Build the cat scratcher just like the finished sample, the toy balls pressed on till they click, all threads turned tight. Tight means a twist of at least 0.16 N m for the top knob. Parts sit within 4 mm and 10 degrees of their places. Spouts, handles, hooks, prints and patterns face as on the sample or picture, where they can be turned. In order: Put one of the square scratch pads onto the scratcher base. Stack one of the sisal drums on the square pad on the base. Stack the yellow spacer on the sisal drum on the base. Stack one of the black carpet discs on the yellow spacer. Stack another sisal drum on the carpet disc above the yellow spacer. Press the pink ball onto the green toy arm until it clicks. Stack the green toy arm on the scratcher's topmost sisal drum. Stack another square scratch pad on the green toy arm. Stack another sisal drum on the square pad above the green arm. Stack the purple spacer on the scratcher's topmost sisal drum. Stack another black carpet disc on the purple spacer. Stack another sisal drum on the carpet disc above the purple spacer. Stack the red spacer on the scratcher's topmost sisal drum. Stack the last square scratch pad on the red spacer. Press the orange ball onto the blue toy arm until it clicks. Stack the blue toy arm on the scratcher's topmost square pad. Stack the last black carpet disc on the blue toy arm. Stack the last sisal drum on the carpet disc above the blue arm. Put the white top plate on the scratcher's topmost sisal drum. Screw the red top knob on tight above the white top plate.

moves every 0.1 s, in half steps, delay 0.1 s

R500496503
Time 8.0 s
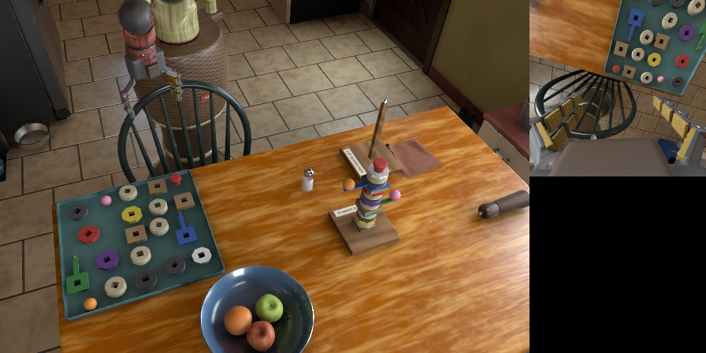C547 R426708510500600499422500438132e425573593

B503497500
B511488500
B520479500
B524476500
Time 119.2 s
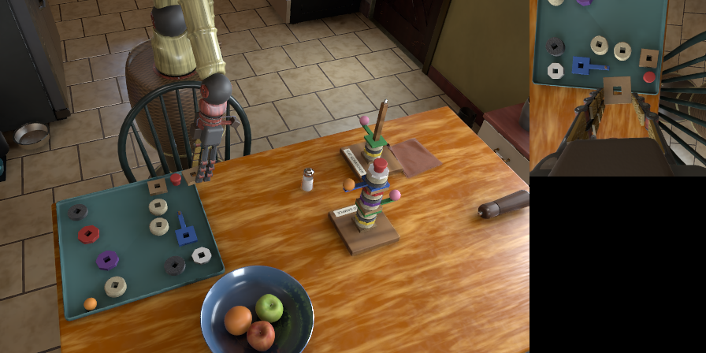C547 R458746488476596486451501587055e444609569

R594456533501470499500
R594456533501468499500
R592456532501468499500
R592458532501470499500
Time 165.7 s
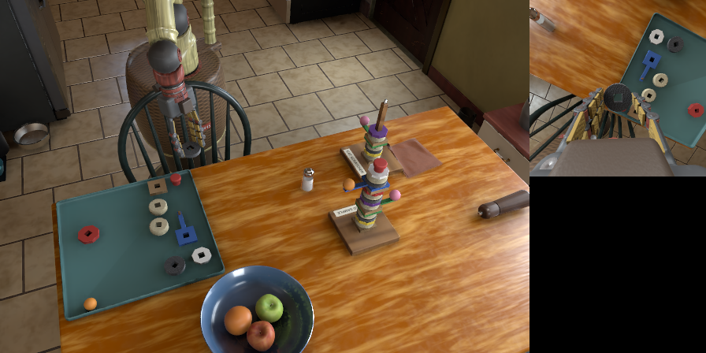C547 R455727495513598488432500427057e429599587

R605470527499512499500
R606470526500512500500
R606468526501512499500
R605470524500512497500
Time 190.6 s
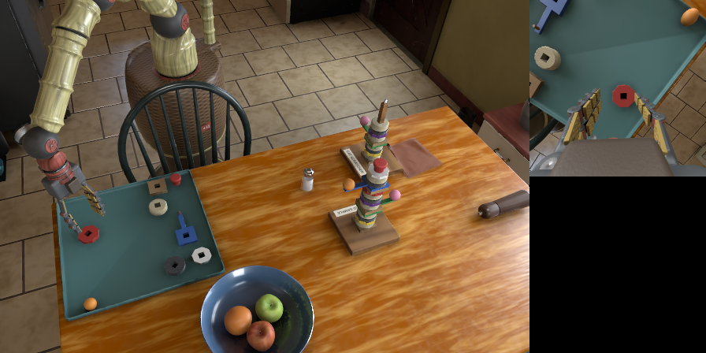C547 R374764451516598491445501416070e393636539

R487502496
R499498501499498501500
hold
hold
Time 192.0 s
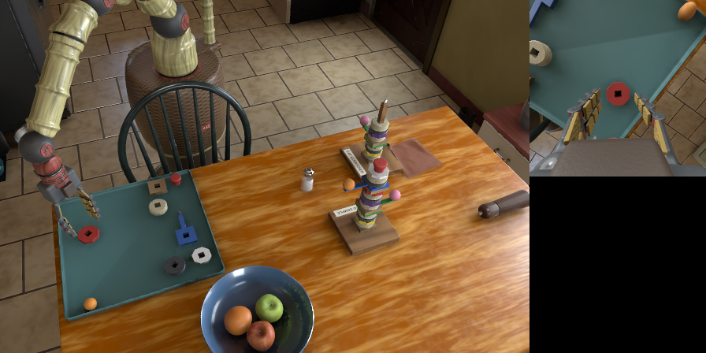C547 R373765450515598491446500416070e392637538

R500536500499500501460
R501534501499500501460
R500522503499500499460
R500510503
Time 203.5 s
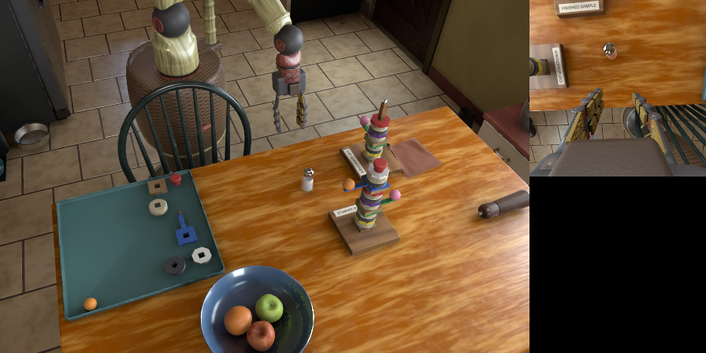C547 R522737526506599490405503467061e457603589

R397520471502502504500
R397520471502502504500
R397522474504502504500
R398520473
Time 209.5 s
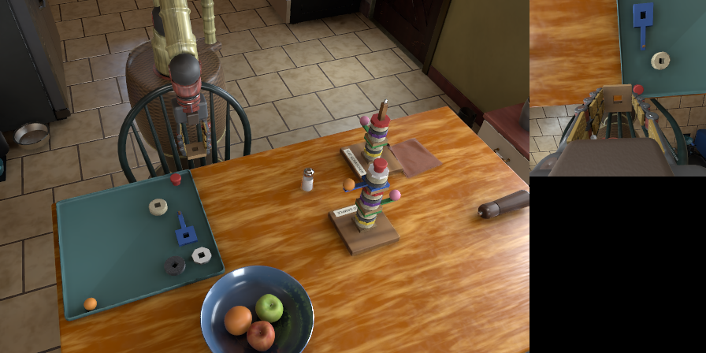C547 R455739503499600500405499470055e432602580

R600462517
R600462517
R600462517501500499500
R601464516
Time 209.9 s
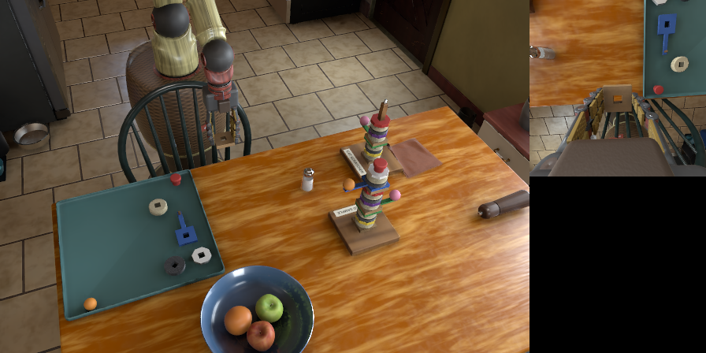C547 R476731507500600499405500469055e439600584

R601462516
R600462517
R599462516
R599462516499498499500
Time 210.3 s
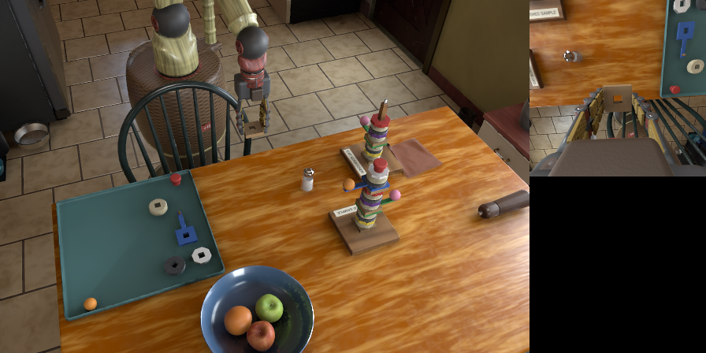C547 R498723510500600500405500469055e446600585

R599464516
R599462516
R597462515
R596462516
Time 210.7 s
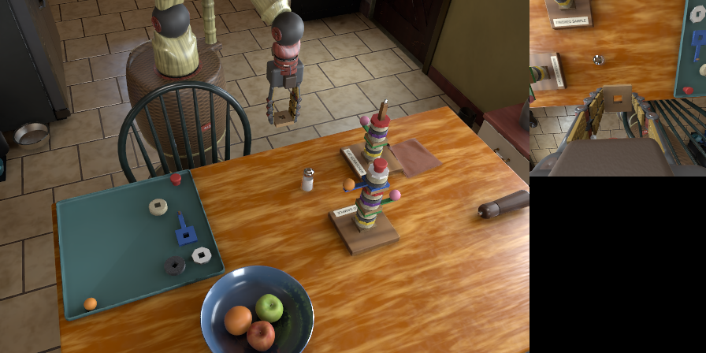C547 R523715514499600499405499468055e457602584

R596462516
R596462516
R596464516
R597464515
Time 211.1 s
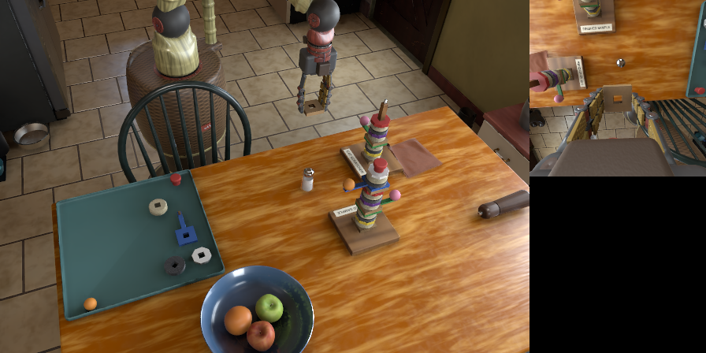C547 R542708517500600499405499468055e464605583

R597468515
R599472516
R600476517500498497500
R600480517
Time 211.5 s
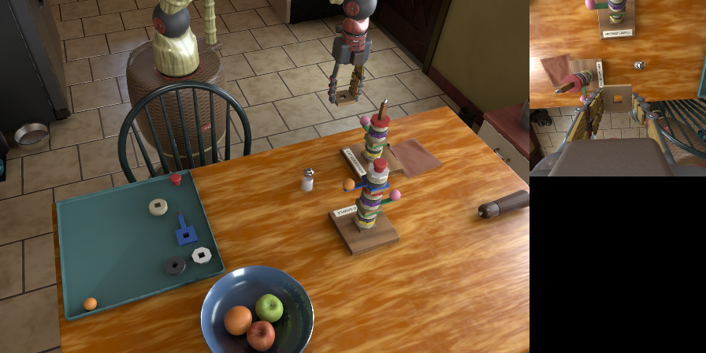C547 R568701521500600499405499468055e481613579

R599484516
R599488516
R593492516
R581496514
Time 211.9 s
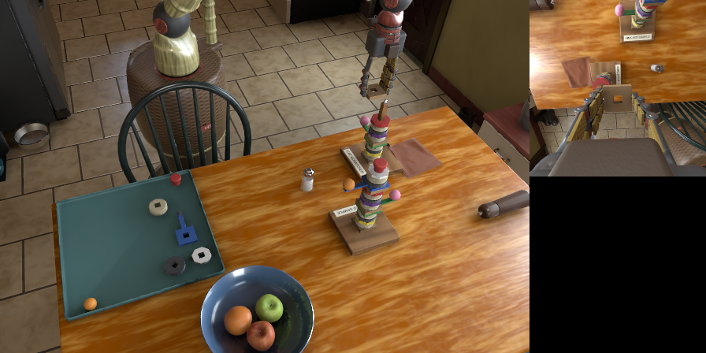C547 R587699524500600499406500467055e493623577

R556496510
R531496504
R511494502
hold
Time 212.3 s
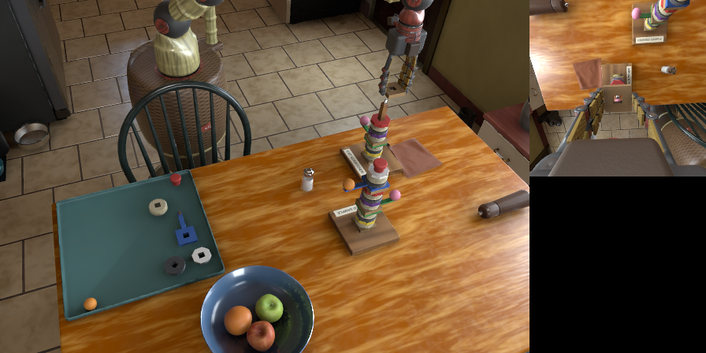C547 R599699526500600499406500467055e504635575

hold
hold
R492508506
R491520513501500501500
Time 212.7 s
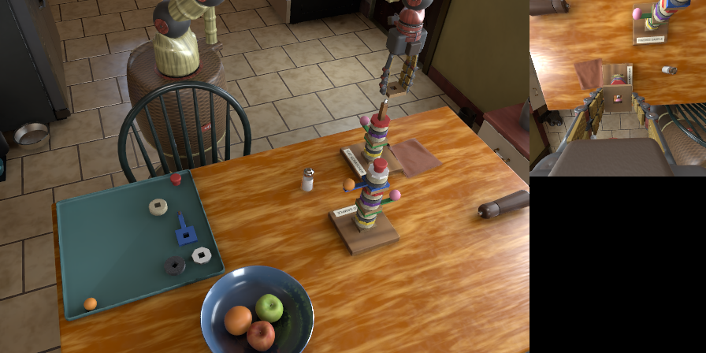C547 R599700527501600499406500467055e504635576

R488530519503498500500
R487538521503498500500
R489540515
R495538506
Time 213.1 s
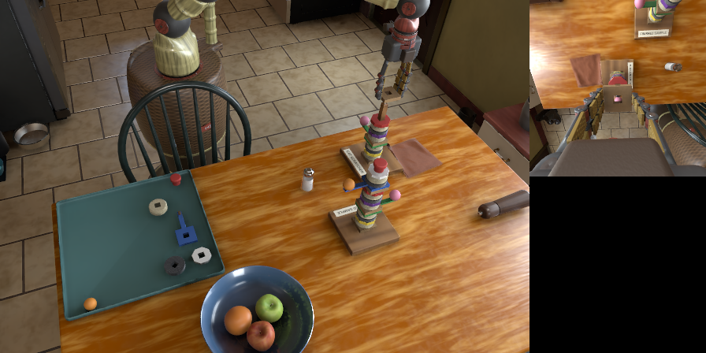C547 R598707530500600501406500466055e503633577

R496532502
R496528499
R494528500
R494536500
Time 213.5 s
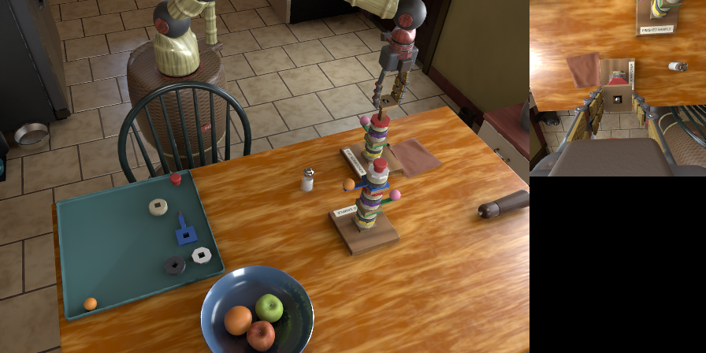C547 R598715530500600501406500466055e503634577

R496548502
R497556500
R497546500
R496528502501500499516
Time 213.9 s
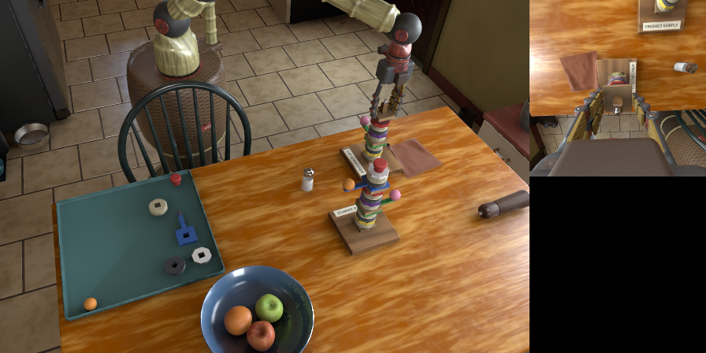C547 R598726530500600501406500466055e504636577

R496506502
R494498500
hold
hold
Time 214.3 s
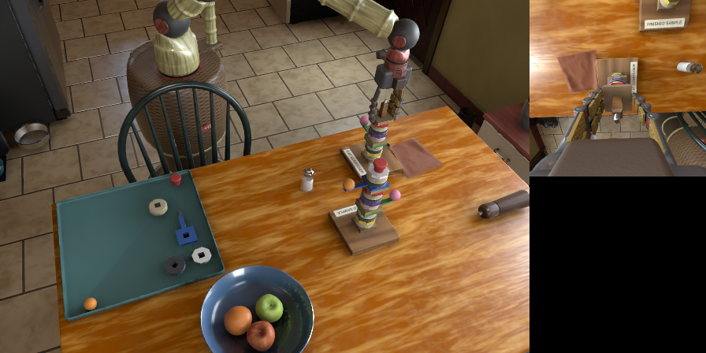C547 R597729530500600502406501466060e505637576

hold
hold
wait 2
R493488510
R490480523
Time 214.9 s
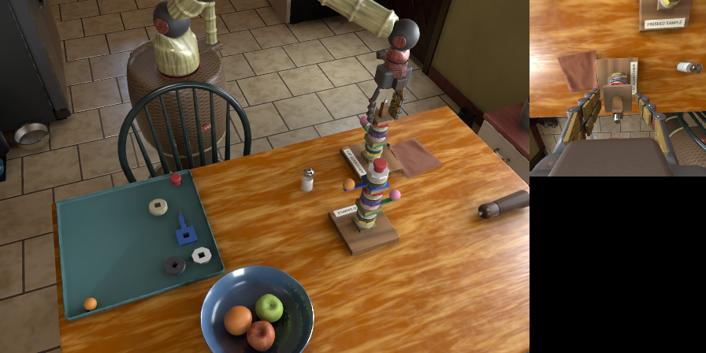C547 R597729531500600502406501467071e504637577

R482462543
R470450554500500500471
R449454535
R425474503
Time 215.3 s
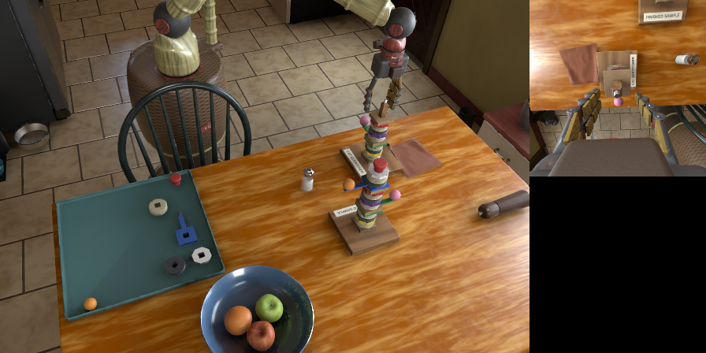C547 R593721540501600501406501466071e497626583

R415494466500502500500
R412508445
R412514437497502500500
R413514438
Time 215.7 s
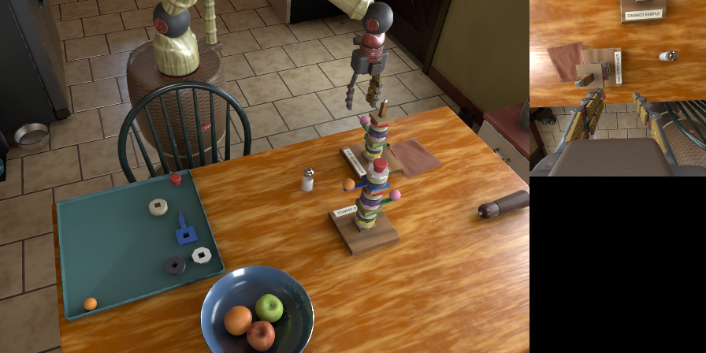C547 R577721533501600501406502467058e488619582

R412512439494502500500
R412514439494502500500
R412514439494502500500
R413514438494504500500
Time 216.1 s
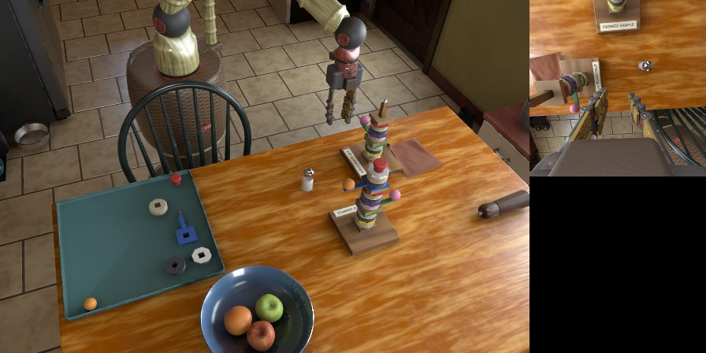C547 R556725518502600498405501469042e476614577

R413512438496504499500
R412514439496502499500
R412512437493502499500
R412514439493502499500
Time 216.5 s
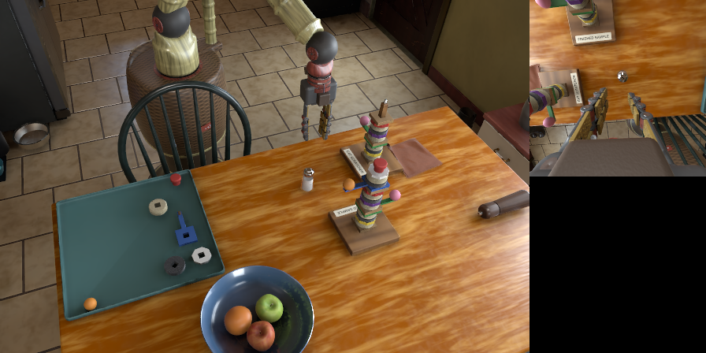C547 R538729504503600494404501471042e467612573

R413514438494504500500
R413514438494504500500
R413514438494502500500
R412514439494502500500
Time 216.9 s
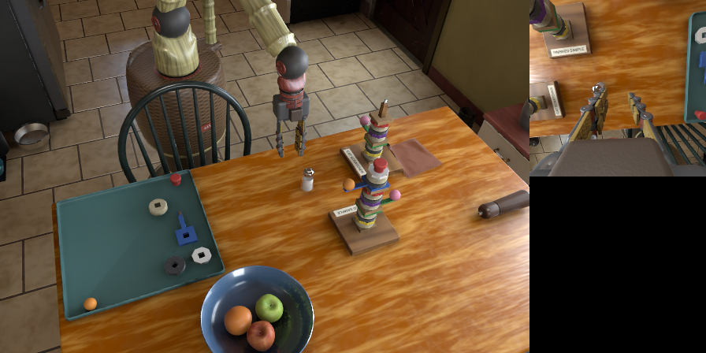C547 R521732492504599491404501473042e461611570

R413514438493504499500
R413512438493504499500
R413514438494502500500
R413516438494502500500
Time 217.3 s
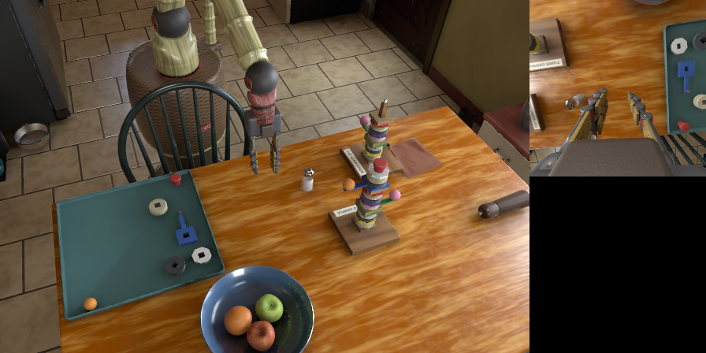C547 R500736476504599486403501475042e452613563

R413514438494504500500
R415512439493504499500
R415514439493502499500
R415516439494502500500
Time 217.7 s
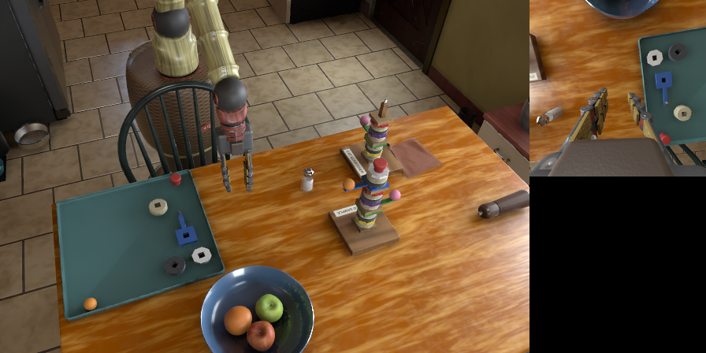C547 R481740462505598482403501477042e445615556

R415514439494502500500
R415514439493504499500
R416512441493504499500
R416512441494504500500
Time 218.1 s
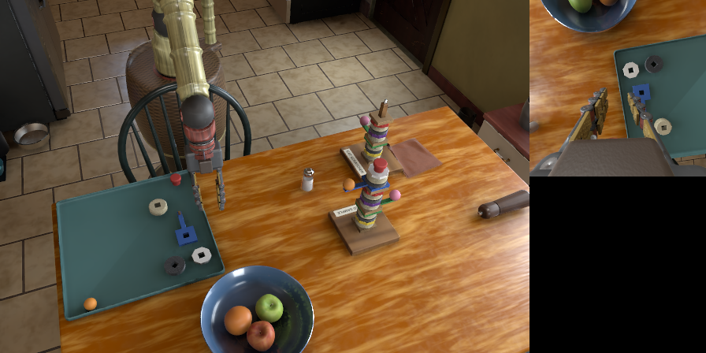C547 R462744448506598479402501479042e437620549

R416512438494502500500
R416514441493502499500
R416514441492504500500
R416512441493504502500
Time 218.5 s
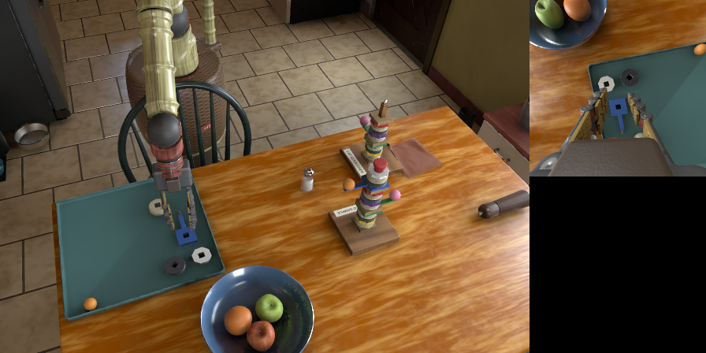C547 R446747436506597476402501480042e431625542

R418512439494504500500
R416514438493502499500
R415512439493502499500
R416512441493504499500
